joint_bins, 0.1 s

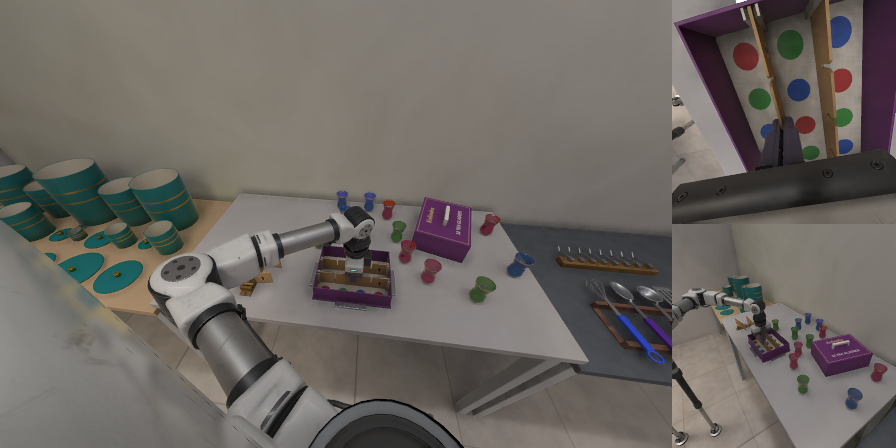R joints -84 91 96 115 92 84 -143, 637 198 49, 0 0 -100, 93 37 0, 2. Torso joints 630. Base. Camera 244 41 630, 66 37 -65, 49 -87 0

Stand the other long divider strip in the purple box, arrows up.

128 128 128 128 128 128 128 42 128 128 128 128
